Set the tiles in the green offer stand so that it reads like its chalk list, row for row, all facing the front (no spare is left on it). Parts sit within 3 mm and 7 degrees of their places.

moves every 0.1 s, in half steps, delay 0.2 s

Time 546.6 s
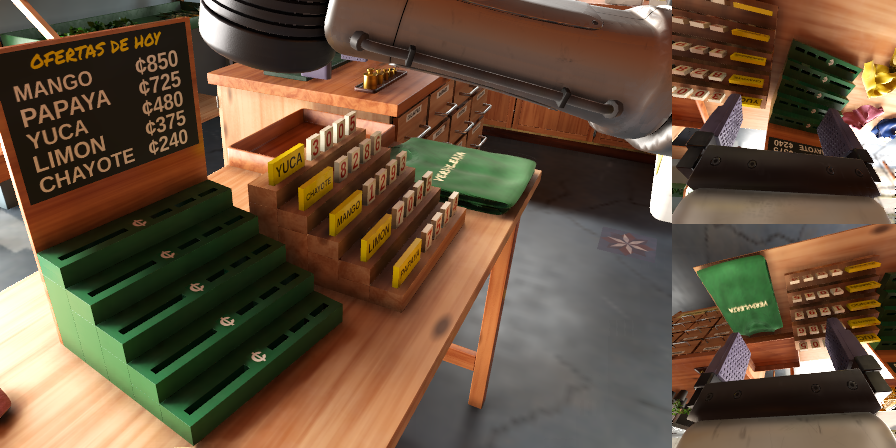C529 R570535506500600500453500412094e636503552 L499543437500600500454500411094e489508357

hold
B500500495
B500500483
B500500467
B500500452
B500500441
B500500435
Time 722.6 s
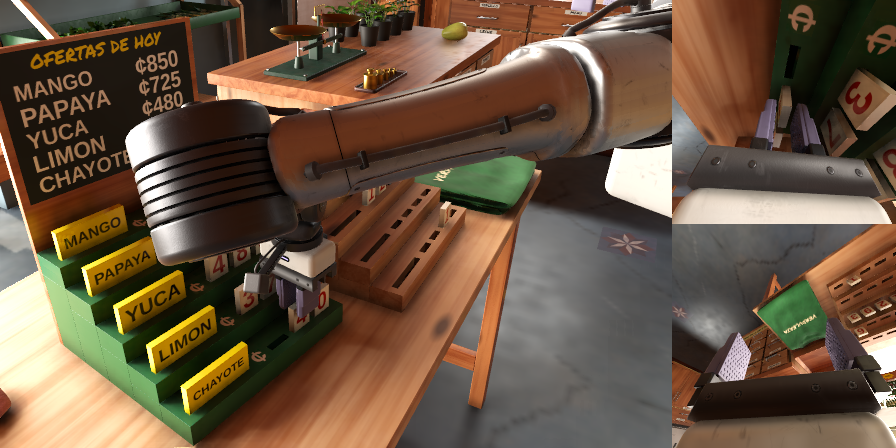C529 R613535517500600500422500437094e692504533 L487620416500600502419499559022e479539341

L548436575500494500500e478490565
L549442579498494500500e477492579
L547452582498492500500e480496591
L547462588500492498500e484496602
L544470595500494498500e490498611
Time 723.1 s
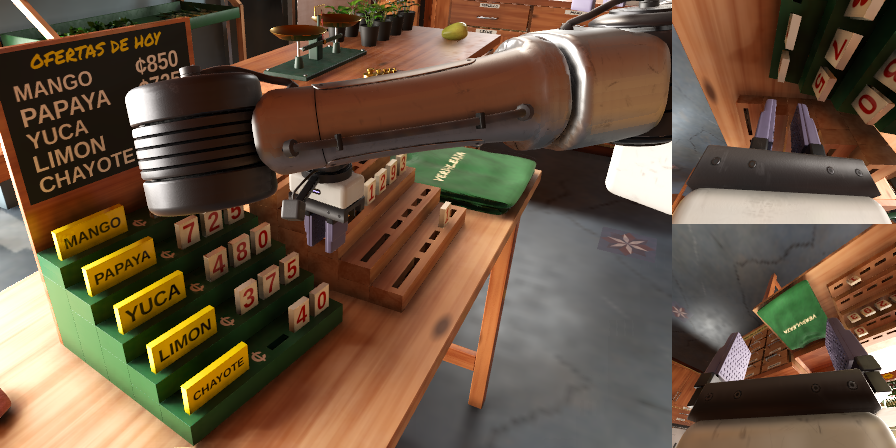C529 R613535517500600500422500437094e692503533 L499603435500600501416499554022e473537359

L541474599500494500500e497500615
L541476597500496500500e505498612
L541478597500496500500e510498606
L539478600500496500500e516494605
L537480600500496500500
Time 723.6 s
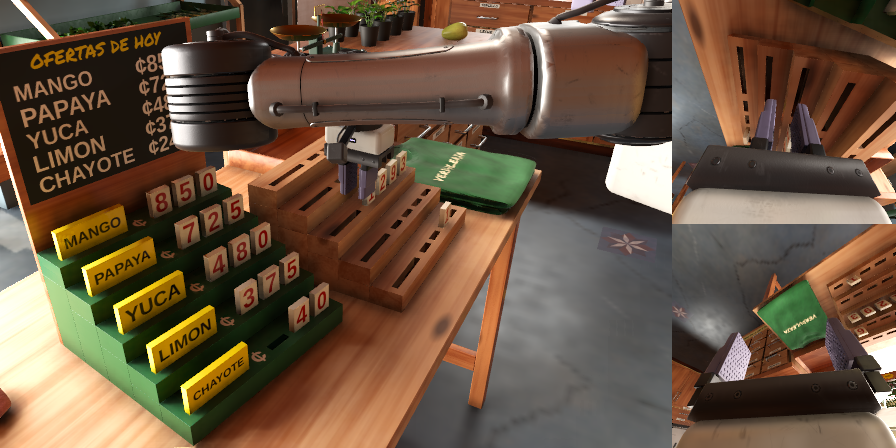C529 R613535517500600500422500437094e692503533 L510596461500600500413500549022e473536390

L531486600
L527496601500498500500
L522502589
L516504572502498500500
L510514543
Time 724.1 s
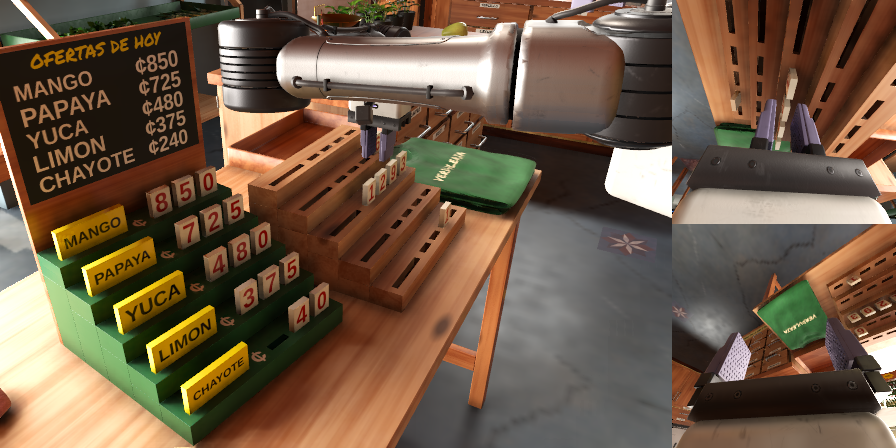C529 R613535517500600500422500437094e692504533 L518593489500600499412500547022e481536416

L504520518
L501516504
hold
hold
hold
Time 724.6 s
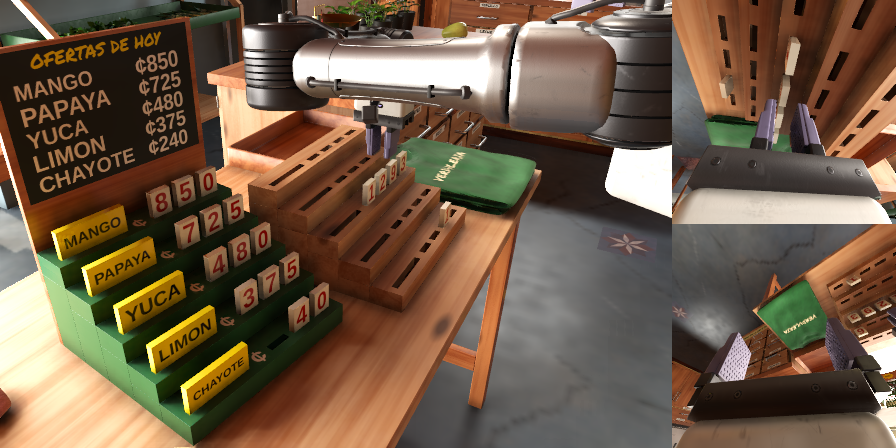C529 R613535517500600500422500437094e692504533 L520596495500600500411500547022e484539422

L500524500
L500550500498500502500e505516505
L502558500
L500548502500500500478
L500532500
L500514500
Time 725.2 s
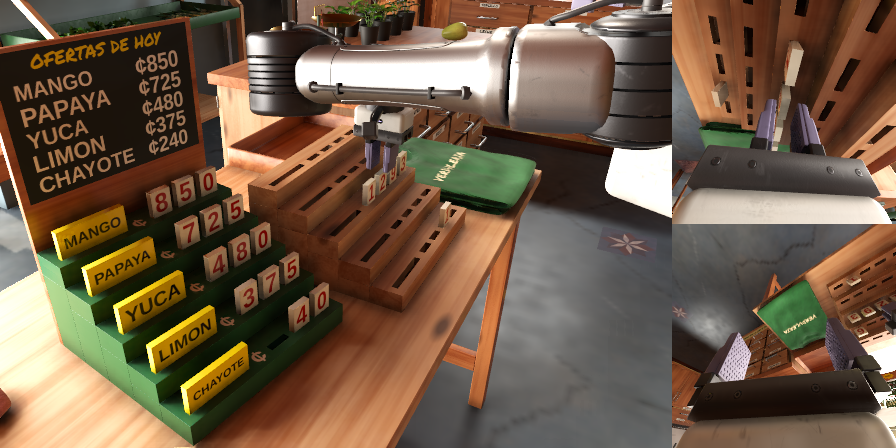C529 R613535517500600500422500437094e692504533 L520606495499600499412500547022e486543423

L500504500
hold
hold
hold
hold
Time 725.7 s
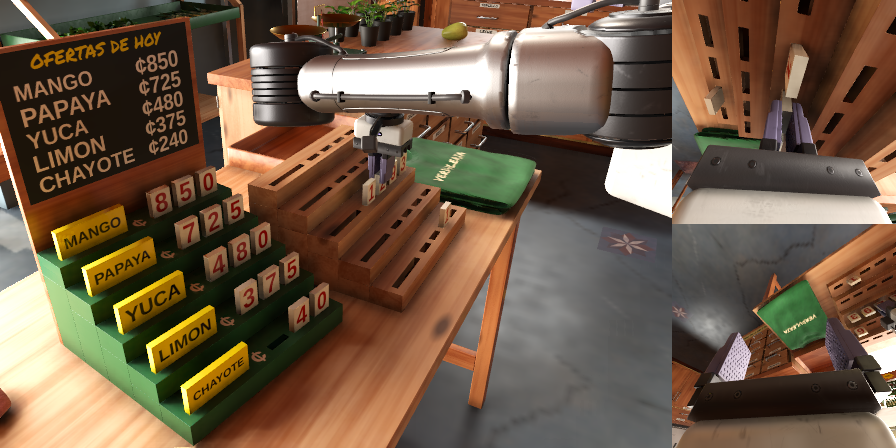C529 R613535517500600500422500437094e692504533 L520609495500600500412500547009e486544423

L498478500
L498452498
L496426493500502500500
L493414479500504500500
L481424453500506500500
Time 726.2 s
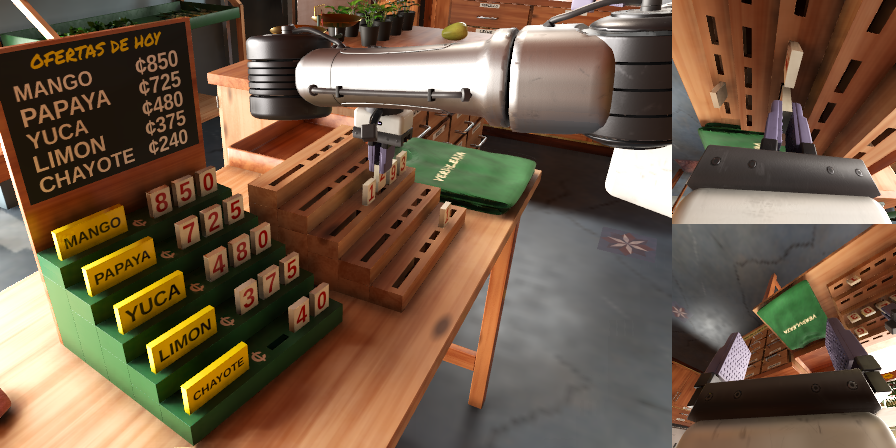C529 R613535517500600500422500437094e692504533 L519599494499600500412500547009e484540421

L470446429500506500500e463464428
L462470414500506498500e465474418
L459488409500506498500
L456502407498504500500
L454508406498504500500
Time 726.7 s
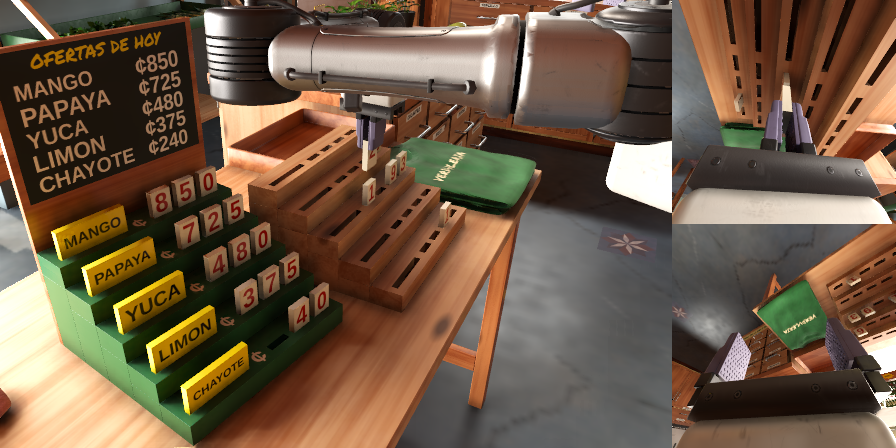C529 R613535517500600500422500437094e692503533 L511586475500600501414500552009e475532402

L454510408500506500500
L455512410
L457516409498504500500
L457520409498504500500
L457524409500504500500
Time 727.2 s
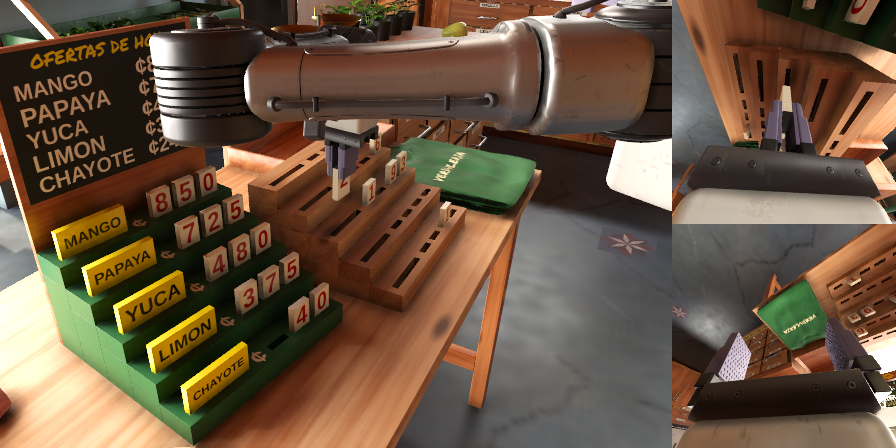C529 R613535517500600500422500437094e692503533 L499589450499600500417499555009e472533373

L459528409
L459530409500502500500
L459532411500504500500
L462534412
L464540416498502500500
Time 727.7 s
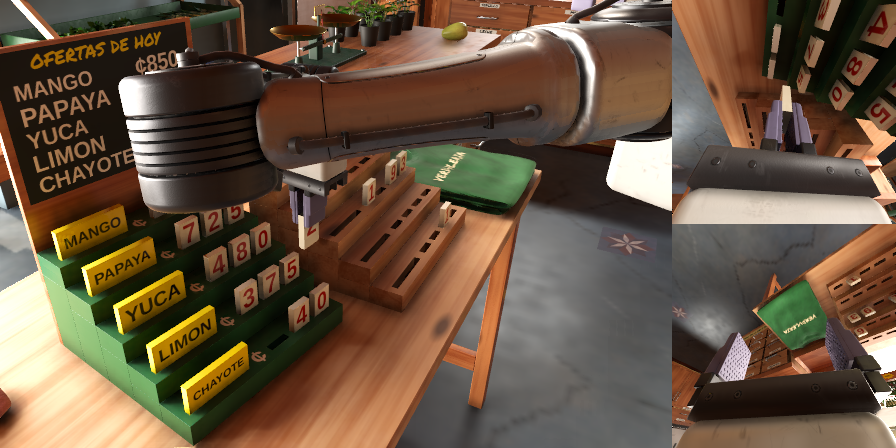C529 R613535517500600500422500437094e692503533 L488597424500600501419499558009e477533345

L467554426
L472566441500502500500
L483568463
L492562481500502500500
L497548497
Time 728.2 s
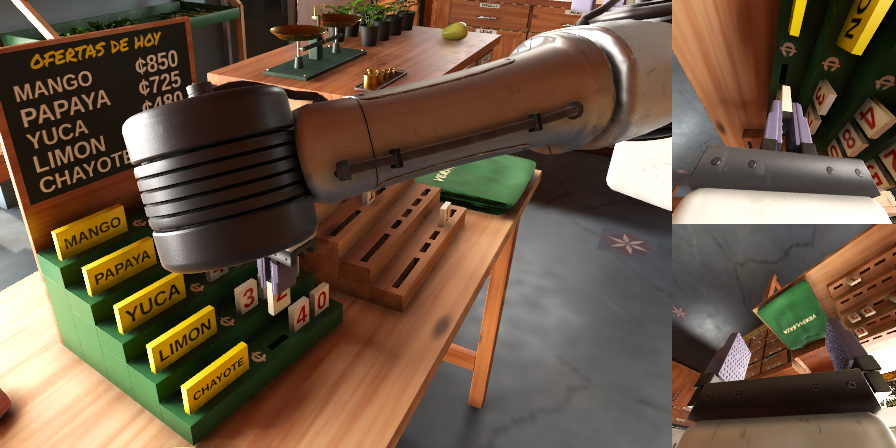C529 R613535517500600500422500437094e692503533 L480612406500600500420500560009e483534331

L500532500
L500514500
hold
L500500500
L500500500
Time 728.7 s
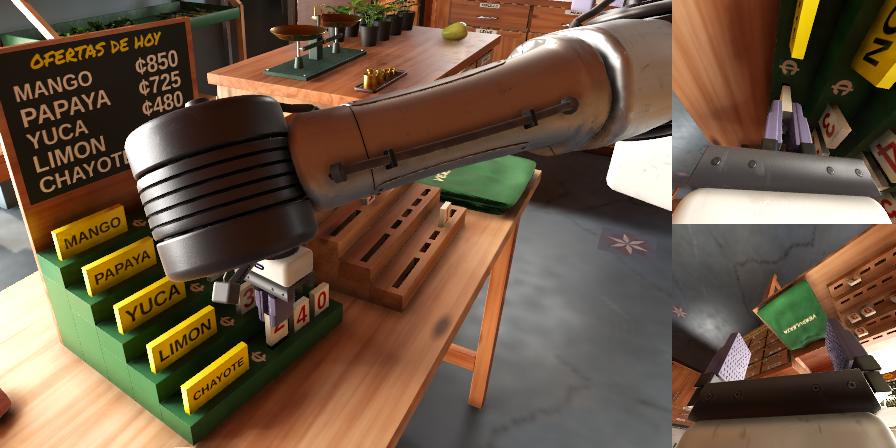C529 R613535517500600500422500437094e692503533 L479620406500600500420500560009e482536333

hold
L500504502502498500500
L500508502502498502500
L502512502
L502512502
L500510500
L500514500
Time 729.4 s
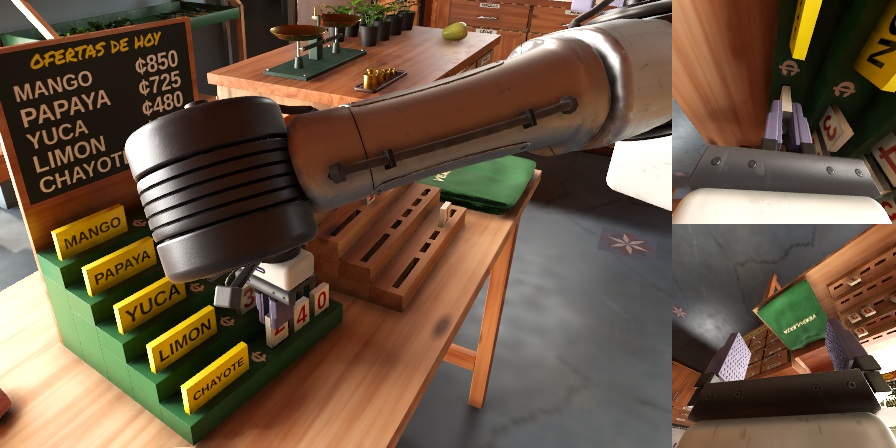C529 R613535517500600500422500437094e692503533 L480622406499600501420499559009e482537334

L500514500
L500510500
L500506500
hold
hold
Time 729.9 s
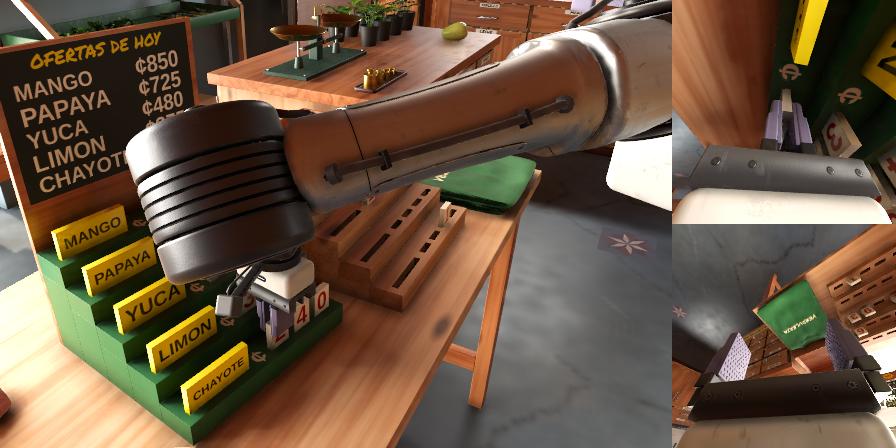C529 R613535517500600500422500437094e692503533 L480625406499600501420499559009e482538335

hold
L500502500500500500513
hold
hold
hold
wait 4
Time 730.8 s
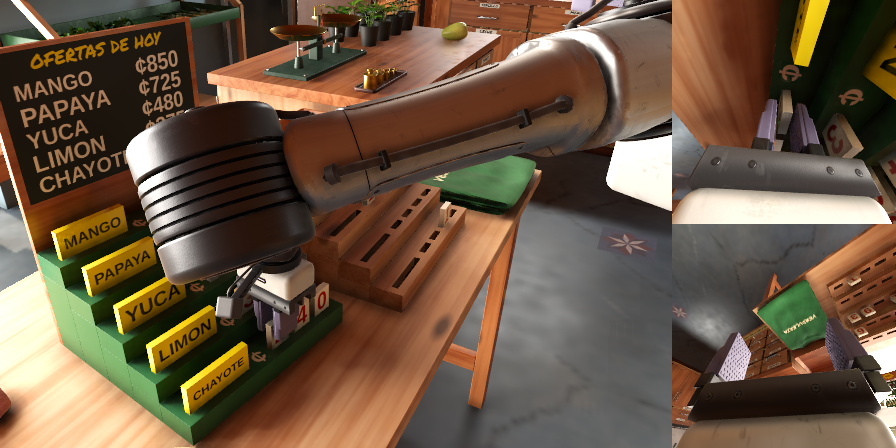C529 R613535517500600500422500437094e692503533 L480625406499600501420499559022e482538335

L502478500
L503452495
L505432478
L512420460500500500540
L514418444500498500540
L514424435500500500540
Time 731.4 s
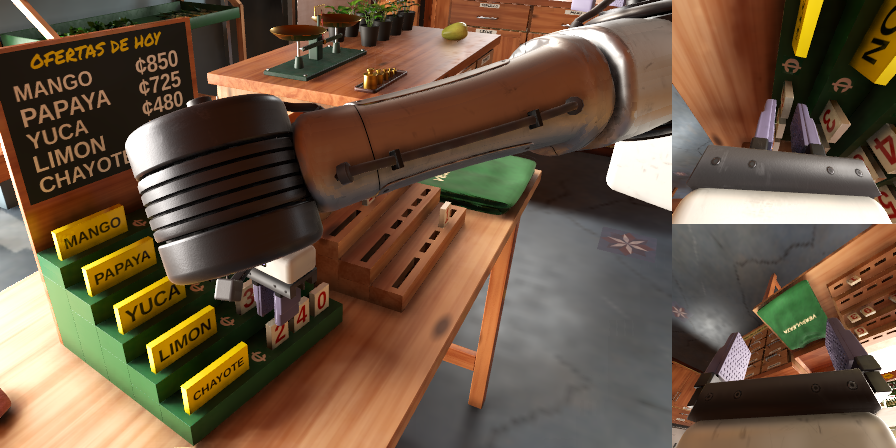C529 R613535517500600500422500437094e692503533 L481614403499600501420499559022e486532326

L515430429500500500540
L515438429500500498540
L514448435500500498540e563478436
L511456448500500500540e556490450
L509470465500500500540
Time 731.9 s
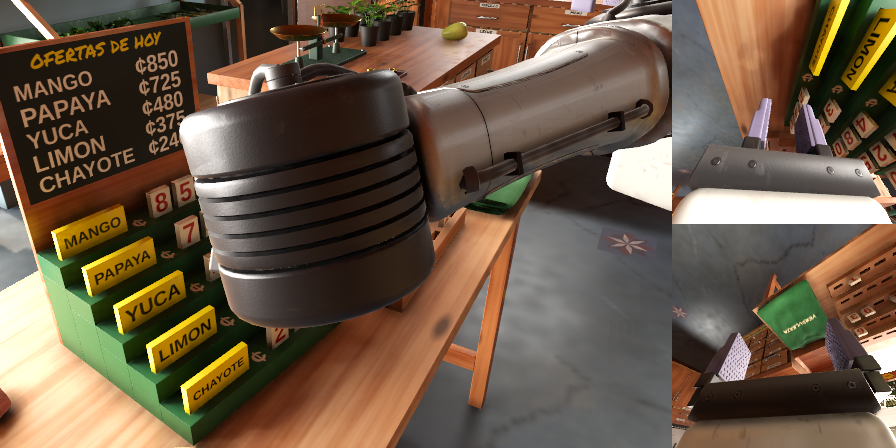C529 R613535517500600500422500437094e692503533 L485594385499600501419499559042e503524306

L505480478500500500539
L500490490
hold
hold
hold
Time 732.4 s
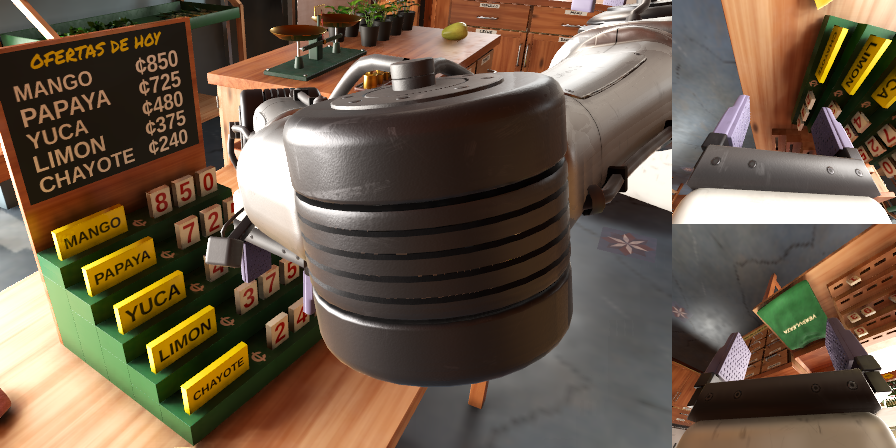C529 R613535517500600500422500437094e692503533 L486588377499600502419498559087e509522300

hold
hold
hold
hold
hold
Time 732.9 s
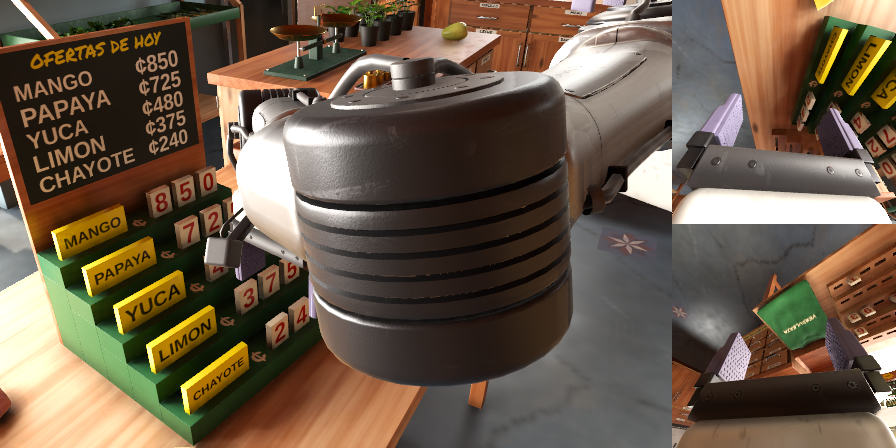C529 R613535517500600500422500437094e692503533 L486588377499600502419498559094e509522300

hold
hold
hold
hold
hold
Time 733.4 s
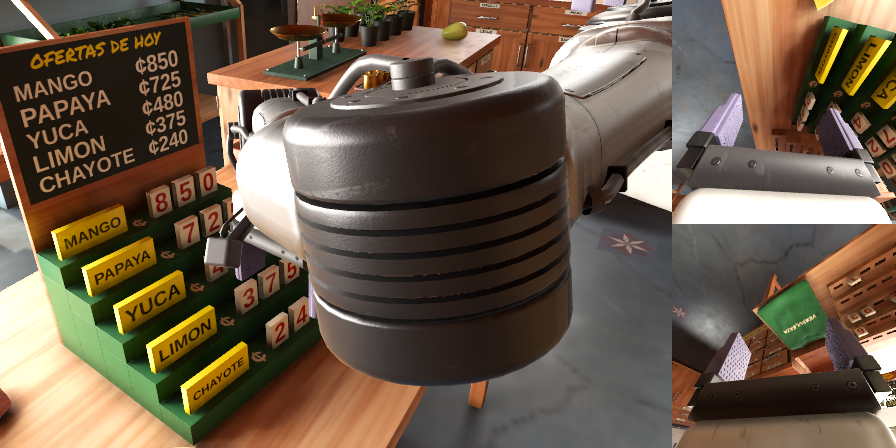C529 R613535517500600500422500437094e692503533 L486588377499600502419498559094e509522300

done
